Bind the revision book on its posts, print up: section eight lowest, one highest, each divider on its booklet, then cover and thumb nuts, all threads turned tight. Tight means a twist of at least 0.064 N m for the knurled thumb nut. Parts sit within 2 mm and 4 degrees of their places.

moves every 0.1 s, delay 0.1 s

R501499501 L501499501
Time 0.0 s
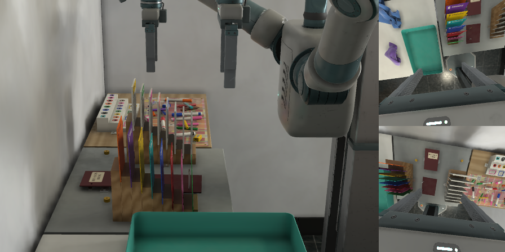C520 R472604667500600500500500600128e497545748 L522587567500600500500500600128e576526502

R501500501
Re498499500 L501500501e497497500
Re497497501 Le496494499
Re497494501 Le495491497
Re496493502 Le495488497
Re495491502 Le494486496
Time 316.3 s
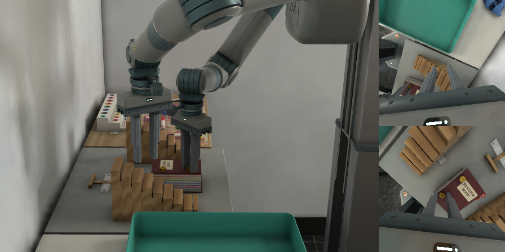C520 R501673630499600500420499560027e523614711 L473641574499600500416500446034e509532508

R501499501500426499500
R501499501500426500500
R501499502499425500500
R501499501499425499500
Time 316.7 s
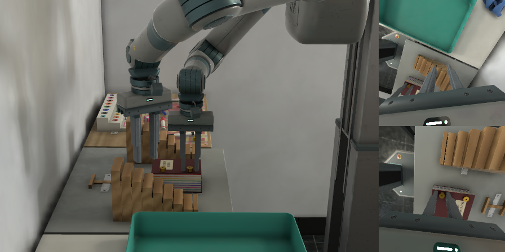C520 R501674630499600500402499479027e511604714 L473641573499600500416500446034e509532508

R501499501500425499500
R501499501500426500500
R501499501500426500500
R501499501500426500500
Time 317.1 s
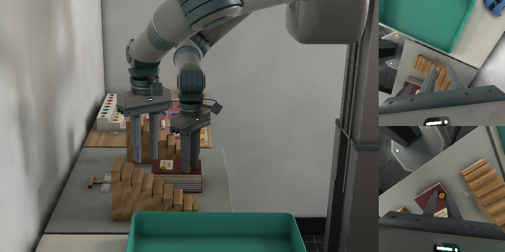C520 R501674630500600500453500412027e501592714 L473641574499600500416500446034e509532508

R501499501500425500500
R501499501500425500500
R501499501500425500500
R501499501500429500500
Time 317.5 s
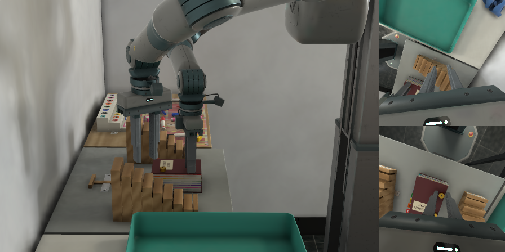C520 R501674630499600500547500412027e493581710 L473641573499600500416500446034e509532508

R501498501500450499500
R501499502500473499500
hold
R501499501500497500500
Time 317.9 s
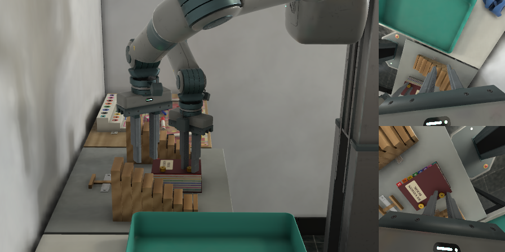C520 R501674630500600500580500440027e489575708 L473641573499600500416500446034e509532508

hold
hold
R501499500500524500485
R501499500500548500500
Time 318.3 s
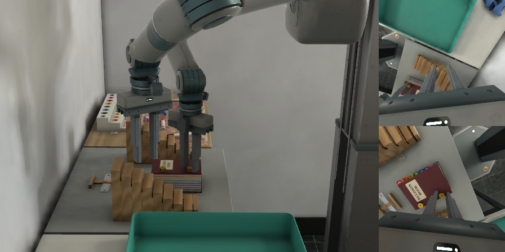C520 R501673630500600500578500437017e490576708 L473641574499600500416500446034e509532508

R501500501500566500500
R501499501500572500500
R501499501500574500494
R501499501500574500500
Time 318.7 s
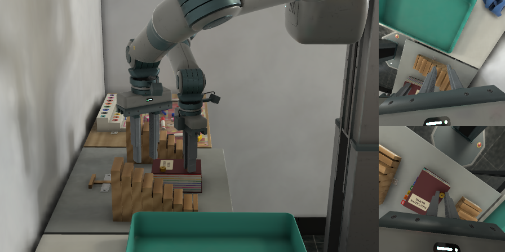C520 R501673630500600500521500402017e496586712 L473641574499600500416500446034e509532508

R502499501500574500500
R502499501500574500500
R502499501500574500500
R501499501500574500500
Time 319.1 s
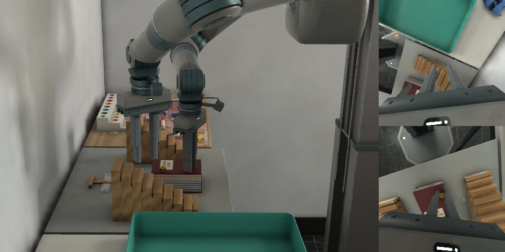C520 R501673630500600500439500420017e504597714 L473641573499600500416500446034e509532508

R501499501500574500500
R501499501500571500500
R501499501500558500500
R501499501500542500500
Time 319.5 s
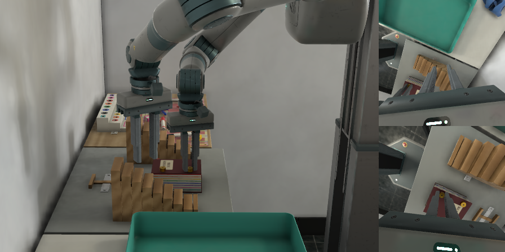C520 R501673630500600500400500492017e515607714 L473641573499600500416500446034e509532508

R501499501500531500500
R501499501500526500500
R501499501500525500500
R501499501500527500500
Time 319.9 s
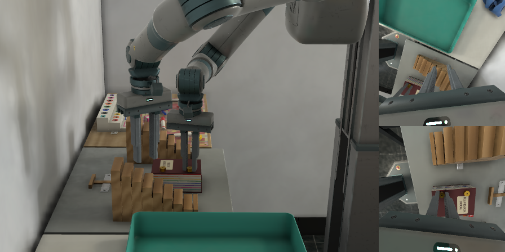C520 R501673630500600500406500533017e520611713 L473641573499600500416500446034e509532508

R501499501500540500500
R501499500500555500500
R501499500500567500500
R501499500499572500500
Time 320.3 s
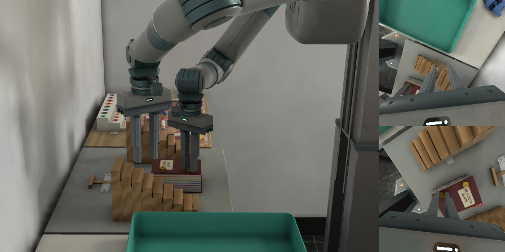C520 R501674630500600500430500572017e529618709 L473641574500600500416500446034e509532508

R502499501500573500500
R502499501500572500500e541520476
R502499501500563500500
R502499501500552500500
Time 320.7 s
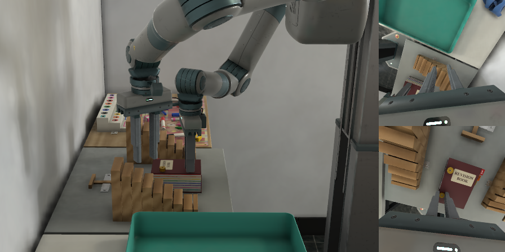C520 R501674630500600500515500599017e543625702 L473641573499600500416500446034e509532508

R501499501500544500500
R501499501500541500500
R501499501500540500500
R501499501500539500500
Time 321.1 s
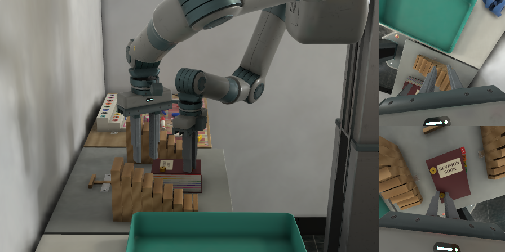C520 R501674630500600500556500583017e552628695 L473641573499600500416500446034e509532508

R501499501500497500500
hold
hold
hold
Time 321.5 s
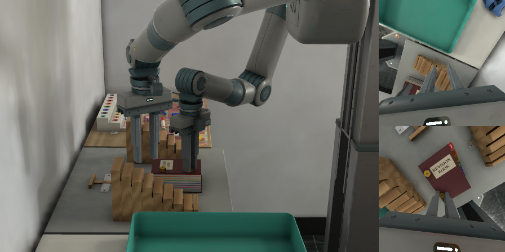C520 R501674630500600500562500579017e552628694 L473641573499600500416500446034e509532508

hold
R501499501500477500510e482495513
R501499501500455500500
R500499501500439500500
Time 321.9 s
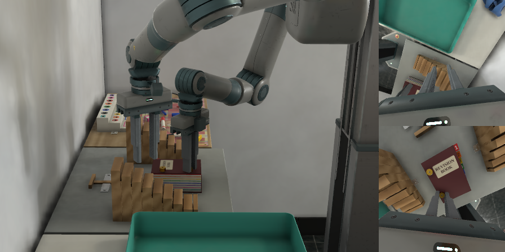C520 R501674630500600500549500587027e548627698 L474641573499600500416500446034e509532508

R500499501500433500500
R501499501500432500500
R501499501500435500500
R502500502500454499500e470483516
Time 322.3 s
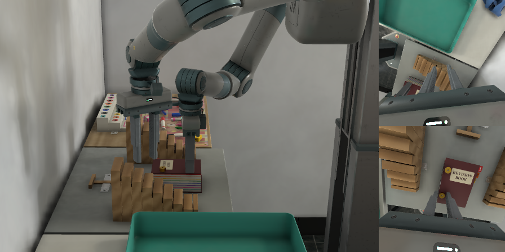C520 R501674630499600501475499597027e535621706 L473641574500600500416500446034e509532508

R502499501499475499500
hold
R501499501
hold
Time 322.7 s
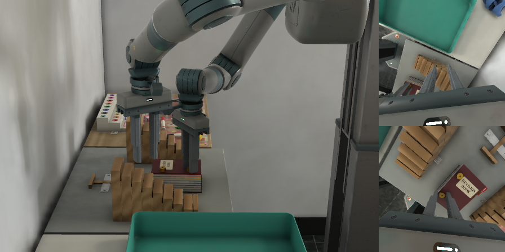C520 R501674630500600500446500584027e531619709 L473641574499600500416500446034e509532508

hold
R501499501500515500485
R501499500500531500500
R501500500500542500500
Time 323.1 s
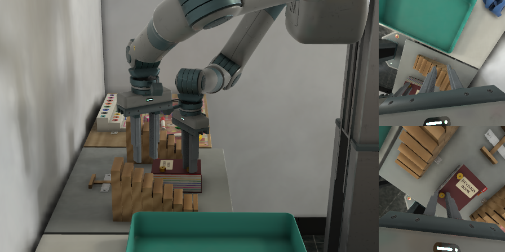C520 R501674630500600500453500589017e533620708 L473641573499600500416500446034e509532508

R501500500500546500500
R501500501500547500495
R501500501500548500500
R501501501500548500500e527511481
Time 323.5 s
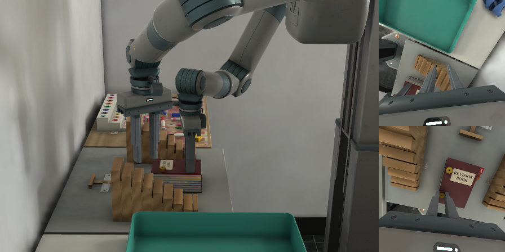C520 R501674630500600500504500600017e542625702 L473641573499600500416500446034e509532508

R501501501500546500500
R501501501500533500500
hold
hold
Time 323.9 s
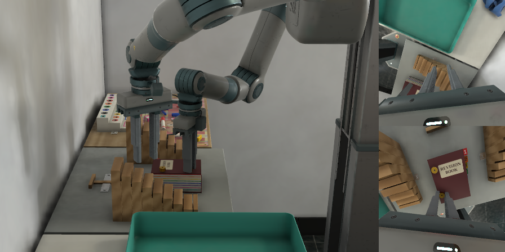C520 R501674630500600500548500587017e549627697 L473641573499600500416500446034e509532508

hold
hold
R501500501500500500540
R501500501500500500540
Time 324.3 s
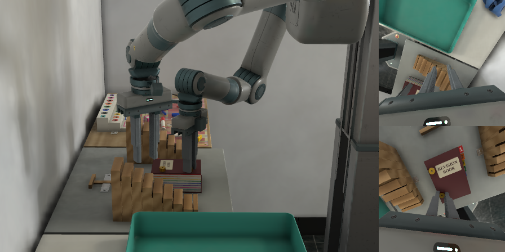C520 R501674630500600500551500586020e550627697 L473641574499600500416500446034e509532508

R501500501500500500540
R501499501500500501540
R501499501500500501540
R501499501500500500518
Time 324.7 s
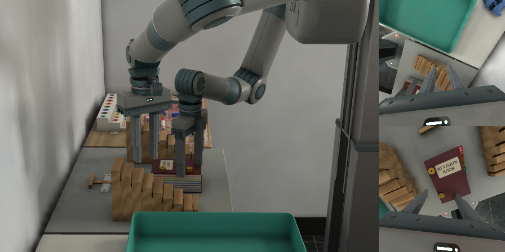C520 R501674630500600500551500586111e550628697 L473641574499600500416500446034e509532508

hold
hold
R501497500
R501492501
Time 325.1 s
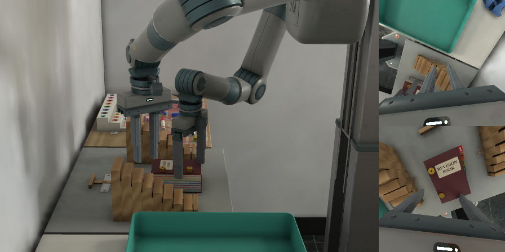C520 R501674630500600500551500586115e550627696 L473641573499600500416500446034e509532508

R501486501
R500486502500498501500
R498489504500495500500
R491497511500485500500
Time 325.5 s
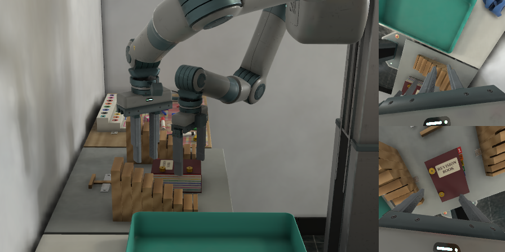C520 R501670630500600500550500586115e549627696 L473641573499600500416500446034e509532508

R484504518500475500500
R478512525500466500500
R477516526500464500500
R482515521500471500500
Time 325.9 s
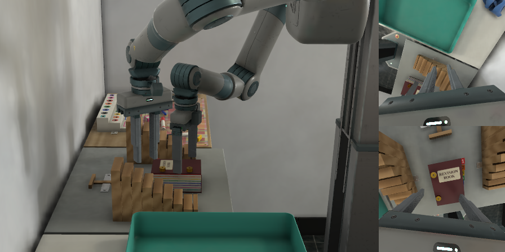C520 R496672636500600501523499597115e541624706 L473641573499600500416500446034e509532508

R488510514499482500500
R495505507499491500500
hold
hold
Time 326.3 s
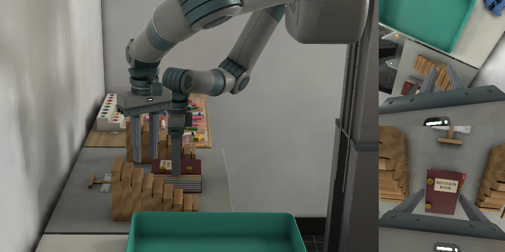C520 R491676640500600500502500600115e538622710 L473641573499600500416500446034e509532508

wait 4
R501500501
hold
hold
R501499501500500500485
R501498500
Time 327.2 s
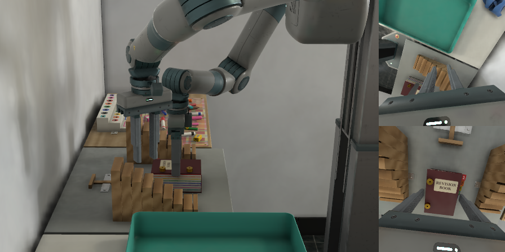C520 R491676640500600500502500600110e538622710 L473641574499600500416500446034e509532508

hold
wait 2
R502499501
hold
R502499501500499500500
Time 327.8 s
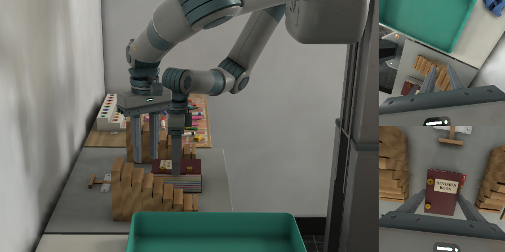C520 R491676640500600500502500600105e538622710 L473641573499600500416500446034e509532508

R502499501500498500500
hold
R502499501500497500500
Re494497502
hold
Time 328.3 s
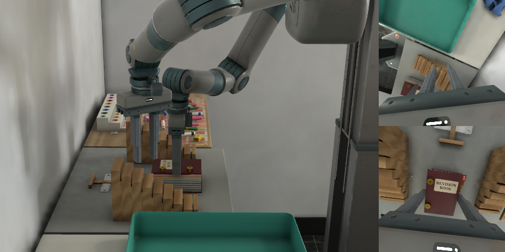C520 R492676640500600500500500600105e537622711 L473641574499600500416500446034e509532508

hold
R501499501500499500500
hold
hold
R501499501500499500524
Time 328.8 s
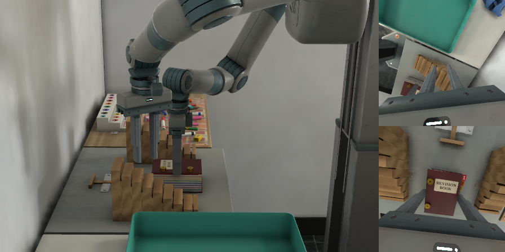C520 R492676640500600500499500600105e537622711 L473641573499600500416500446034e509532508

hold
hold
hold
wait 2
R501497501
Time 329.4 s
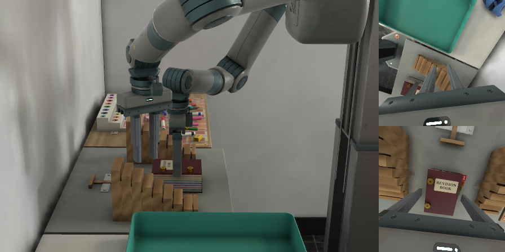C520 R492676640500600500498500600128e536622711 L473641573499600500416500446034e509532508

R501493501
R501484503
R501472506
R500462514e485490512
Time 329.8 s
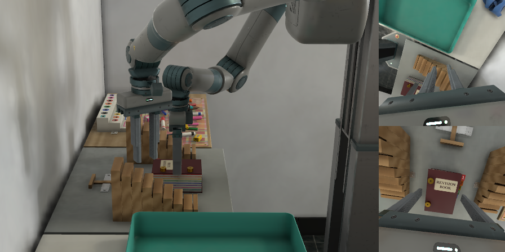C520 R492672641500600500498500600128e536621712 L473641573499600500416500446034e509532508

R500456524e473481529
R500455536e464470547
R501456547e461461560
R501461551e464457563
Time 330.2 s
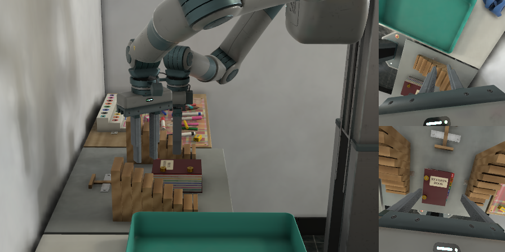C520 R491657650499600500498500600128e526613725 L473641573500600500416500446034e509532508

R502469547e470456559
R502479537e477462547
R502488524e484472531
R502494513e491483517
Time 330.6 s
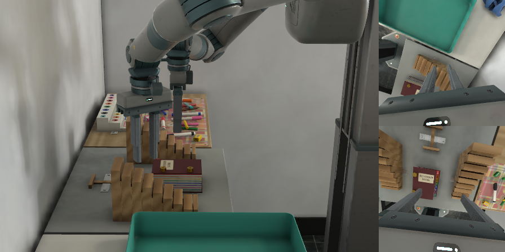C520 R492649664499600500498500600128e518601742 L473641574499600500416500446034e509532508

hold
R501499503
hold
hold
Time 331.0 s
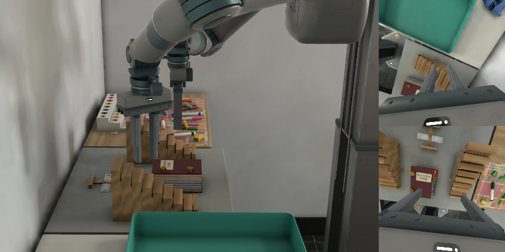C520 R492648665500600500498500600128e517599744 L473641574499600500416500446034e509532508

hold
hold
hold
hold
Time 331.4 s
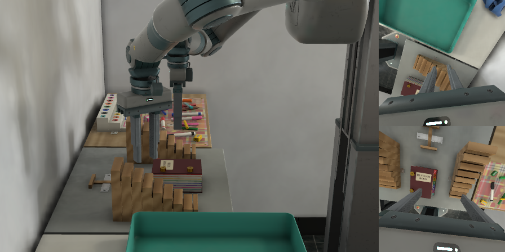C520 R492648665500600500498500600128e517599744 L473641574499600500416500446034e509532508

hold
hold
hold
hold
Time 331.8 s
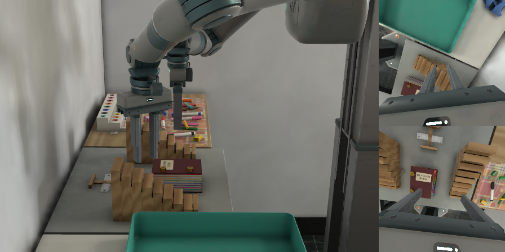C520 R492648665500600500498500600128e517599744 L473641574499600500416500446034e509532508

done
